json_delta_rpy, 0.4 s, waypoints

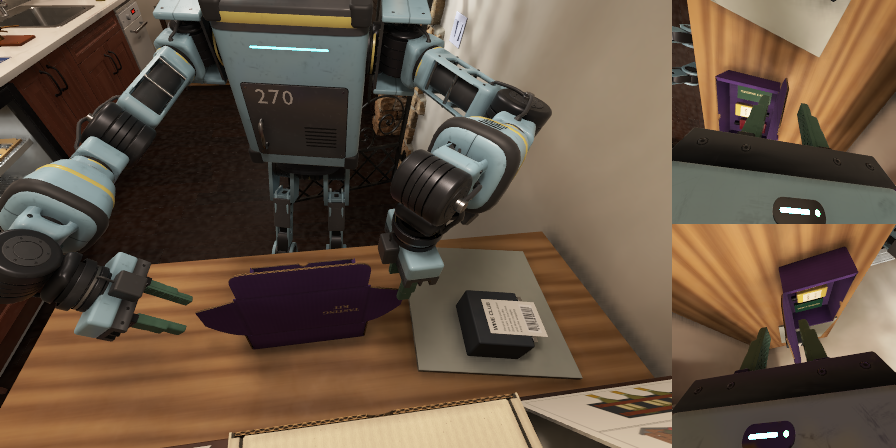R 616 -112 1025, -13 63 -76, -98 -18 2, 41. L 538 248 1056, -1 1 -100, 97 22 -1, 40. Base. Camera 819 153 1495, -67 -4 -74, -8 100 2

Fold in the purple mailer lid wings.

{"right": {"position": {"x": -6.1, "y": 29.9, "z": -29.9}, "rotation": {"roll": -0.1, "pitch": -0.4, "yaw": 0.0}}, "left": {"position": {"x": 1.2, "y": -0.4, "z": -38.2}}}
